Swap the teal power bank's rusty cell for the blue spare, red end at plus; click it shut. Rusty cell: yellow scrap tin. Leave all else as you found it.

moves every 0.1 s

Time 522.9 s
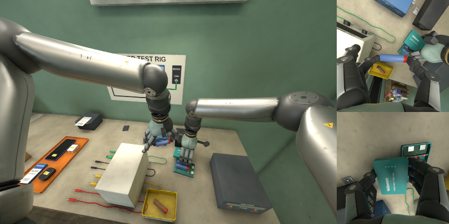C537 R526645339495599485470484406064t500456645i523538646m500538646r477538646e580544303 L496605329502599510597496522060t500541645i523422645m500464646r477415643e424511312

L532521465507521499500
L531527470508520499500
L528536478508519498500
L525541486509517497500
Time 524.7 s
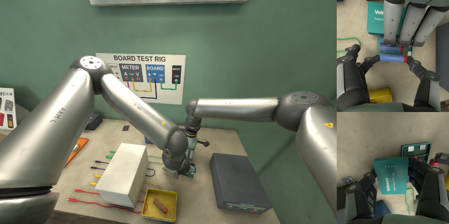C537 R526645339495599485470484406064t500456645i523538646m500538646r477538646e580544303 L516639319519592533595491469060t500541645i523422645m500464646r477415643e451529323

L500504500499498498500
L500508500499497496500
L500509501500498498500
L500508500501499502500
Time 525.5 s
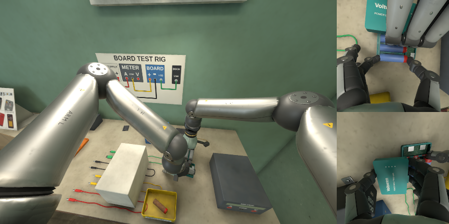C537 R526645339495599485470484406064t500456645i523538646m500538646r477538646e580544303 L516644319520592534595490472059t500542645i523422645m500465646r477415643e452533325

L497503501500500503500
L498505500501500505500
L500505500501500504500
L500505500
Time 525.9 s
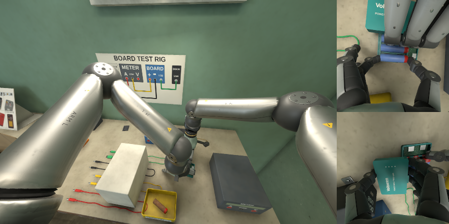C537 R526645340495599485470484406064t500456645i523538646m500538646r477538646e580544303 L516645320515592535596495472059t500542645i523422645m500466645r477415643e456533324

hold
hold
Lt500493499m500508499r500498499
Lt500499500m500500501r500499500
L499503500t500501500m500499500
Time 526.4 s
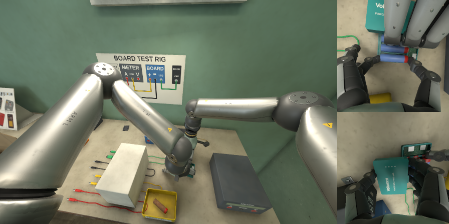C537 R526645340495599485470484406064t500456645i523538646m500538646r477538646e580544303 L516645320515592535596495472060t500543645i523422645m500466645r477415643e456533324

hold
Lt500499500m500498501r500501500
Lt500499500i500498499m500497501r500499500
Lt500503500i500495498m500491501r500498499
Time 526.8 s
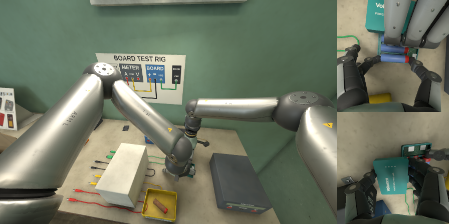C537 R526645339495599485470484406064t500456645i523538646m500538646r477538646e580544303 L516645320515593535596496472062t500545645i523422644m500466645r477416643e456533324

L499501499t500508500i500488494m500484502r500490493
L499493499t500510500i500486492m500479502r500487491
L497485500500500500500t500507500i500487491m500477501r500489491
L491486504500500501500t500502500i500488492m500487500r500491493
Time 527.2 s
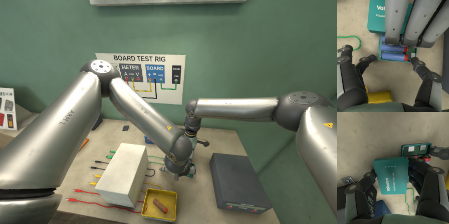C537 R526645339494599485470484406064t500456645i523538646m500538646r477538646e580544303 L515642320515593535596496472088t500554645i523408637m500448647r477404635e455530323

L483493507501501502500t500498500i500492494m500501500r500494495
L475498510501501503500i500494495m500505500
L472502510501500503500m500505500e478498500
L481507506i500498498r500499499e487502501
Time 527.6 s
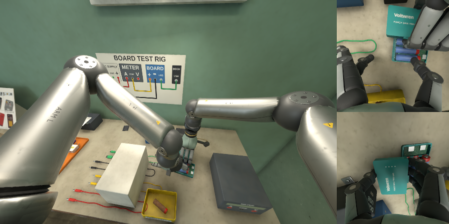C537 R526644339495599485470484406064t500456645i523538646m500538646r477538646e580543303 L506641323511593536596499471085t500552645i523402633m500449647r477399631e446528323

L493510502500500501500r500498498
L500510501m500501500
L499511501i500495495
L497513501t500500501
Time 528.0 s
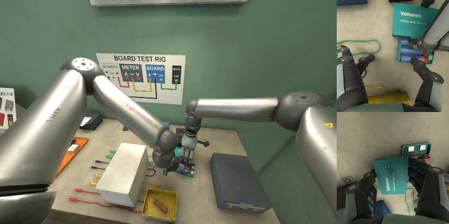C536 R527645340495599485470484406064t500456645i523538646m500538646r477538646e580544303 L504643325513592536596498471084t500551644i523403634m500450646r477399631e444530325

L497515501
hold
hold
Lt500497502
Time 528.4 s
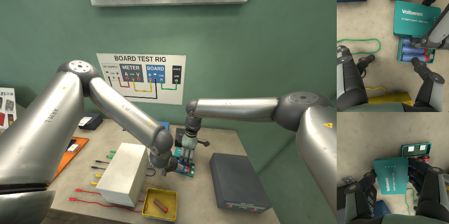C536 R527645340495599485470484406064t500456645i523538646m500538646r477538646e581544304 L504644325516592535595495470086t500553644i523402633m500450646r477399631e441531325

hold
L499510502t500496502
L500500501
L500489500t500495502
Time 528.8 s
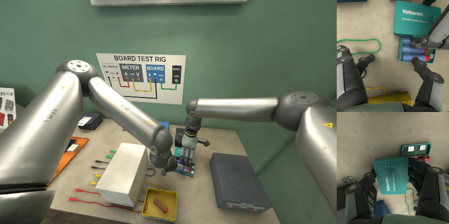C536 R527644340495599485470484406064t500456645i523538646m500538646r477538646e580544303 L503643324515593535595496470086t500553645i523402633m500450646r477399631e441531325

L501484500t500495502
L501484498t500499500
Lt500501499
L500497499
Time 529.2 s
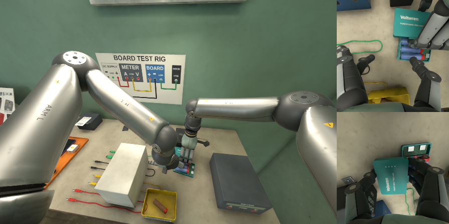C537 R526644339495599485470484406064t500456645i523538646m500538646r477538646e580543303 L503637324511593536596500471082t500550646i523402633m500450646r477399631e443526322

hold
hold
L508501499500501500500
L516501498
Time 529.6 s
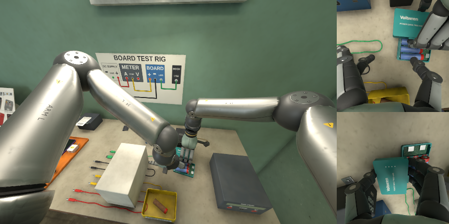C537 R527644339495599485470484406064t500456645i523538646m500538646r477538646e581543303 L505638324511593536596500470083t500551645i523402633m500450646r477399631e445526322

L522503496500501500500
L524506495
L521509496e524506500
L516511497
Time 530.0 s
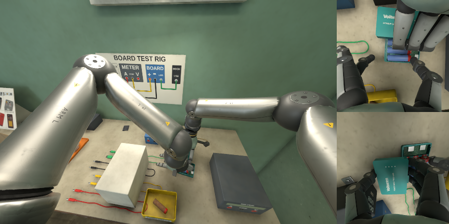C537 R526644339495599485470484406064t500456645i523538646m500538646r477538646e580543303 L514640322511593536595500470083t500551645i523402633m500450646r477399631e455528322

L508511498
L501510499
L497507500
L496503501
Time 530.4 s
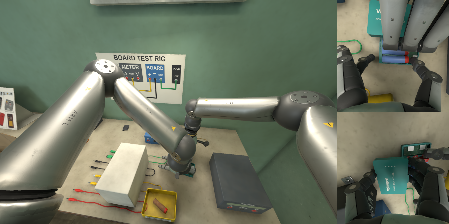C537 R526644339495599485470484406064t500456645i523538646m500538646r477538646e580543303 L516644322511593536595500470083t500551645i523402633m500450646r477399631e458531323

L495500501
L495500501
L497501500
L498502499
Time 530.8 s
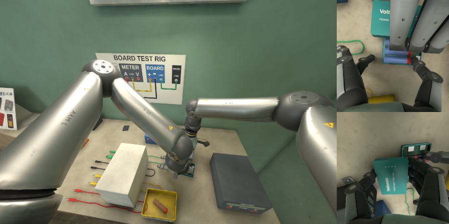C537 R526644339495599485470484406064t500456645i523538646m500538646r477538646e580543303 L514644322511593536595500470084t500552645i523402633m500450646r477399631e456531323

L499502499
L499503499
L499502499
hold
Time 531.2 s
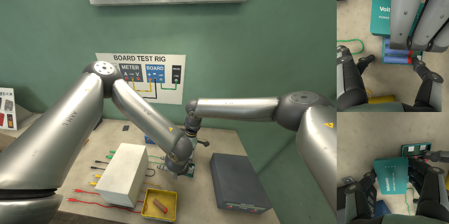C537 R526644339495599485470484406064t500456645i523538646m500538646r477538646e580543303 L514645322511593536595500470085t500552645i523402633m500450646r477399631e457532324

Lt500498500
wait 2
L501498499t500498500
L501495499
L500492500t500498500
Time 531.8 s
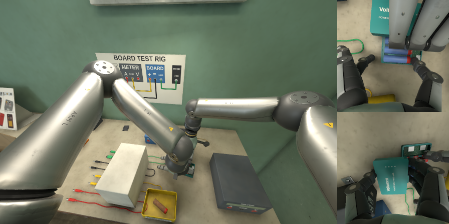C537 R526644339495599485470484406064t500456645i523538646m500538646r477538646e580543303 L514644321511593536595500470084t500551645i523402633m500450646r477399631e457531323

L497490501t500498500
L490491503t500499500
L482493506
L479498507t500501500
